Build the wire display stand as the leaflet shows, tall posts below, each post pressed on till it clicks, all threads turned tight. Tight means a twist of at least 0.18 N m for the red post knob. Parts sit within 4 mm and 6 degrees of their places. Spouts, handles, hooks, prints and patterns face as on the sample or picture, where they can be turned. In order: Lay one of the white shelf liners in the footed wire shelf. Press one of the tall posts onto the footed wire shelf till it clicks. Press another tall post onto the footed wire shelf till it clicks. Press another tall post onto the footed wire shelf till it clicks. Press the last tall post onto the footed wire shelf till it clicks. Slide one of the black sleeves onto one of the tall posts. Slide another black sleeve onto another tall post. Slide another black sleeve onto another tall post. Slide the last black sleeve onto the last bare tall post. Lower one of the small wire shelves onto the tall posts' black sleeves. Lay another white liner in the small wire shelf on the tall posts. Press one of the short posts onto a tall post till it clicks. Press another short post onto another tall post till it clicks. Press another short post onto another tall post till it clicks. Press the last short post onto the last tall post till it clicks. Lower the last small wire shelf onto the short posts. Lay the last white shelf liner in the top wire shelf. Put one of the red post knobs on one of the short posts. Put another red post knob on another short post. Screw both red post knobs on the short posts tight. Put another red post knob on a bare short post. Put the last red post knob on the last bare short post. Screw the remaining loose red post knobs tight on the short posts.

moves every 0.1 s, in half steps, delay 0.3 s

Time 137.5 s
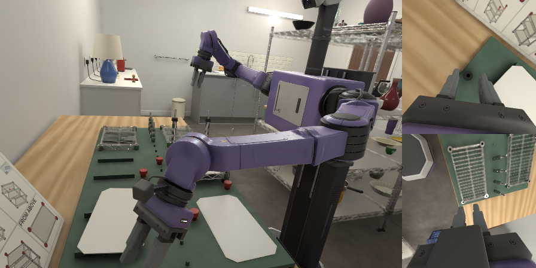C518 R497537541480598494406479472020e548515611 L480591331464585462427500569042e580534375

hold
hold
L500500500500500500460
L500500500500500500460
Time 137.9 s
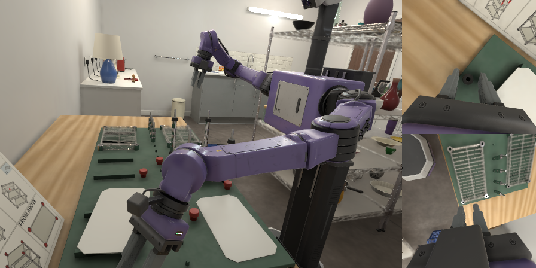C518 R497537541480598494406479472020e548515611 L479595330463585462428500569042e578536377

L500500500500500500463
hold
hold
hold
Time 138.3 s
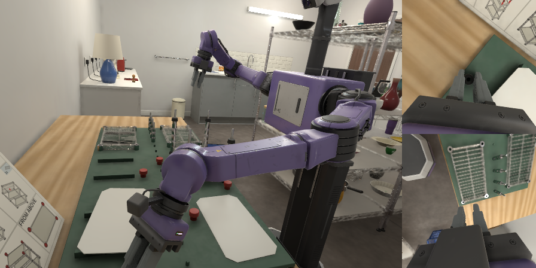C518 R497537541480598494406479472020e548515611 L479595330463585462428500569022e578536378

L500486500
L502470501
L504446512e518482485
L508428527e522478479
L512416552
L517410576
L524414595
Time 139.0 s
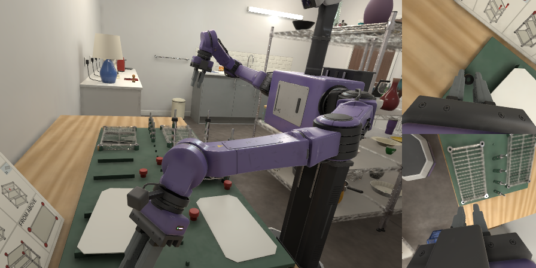C518 R496537541480598494406479472020e548515611 L479592330463585462428500569022e579534377

L527420607
L528426613e529474484
L529430616
L529434618
